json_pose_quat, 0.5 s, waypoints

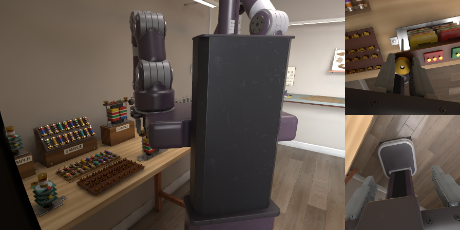R 335 -102 303, 0 0 -100, 0 -100 0, 94. L 379 231 152, 0 0 -100, 39 -92 0, 26. Base. Camera -638 240 498, 95 -15 -26, -16 -99 0
{"right": {"position": [0.335, -0.102, 0.303], "rotation": [0.001, 1.000, 0.000, -0.001], "gripper": 0.094}, "left": {"position": [0.379, 0.231, 0.152], "rotation": [0.001, -0.980, -0.197, -0.001], "gripper": 0.026}, "base": [0.000, 0.000, 0.000]}

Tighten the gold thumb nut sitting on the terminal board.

{"left": {"rotation": [0.001, -0.979, -0.205, 0.000], "gripper": 0.041}}
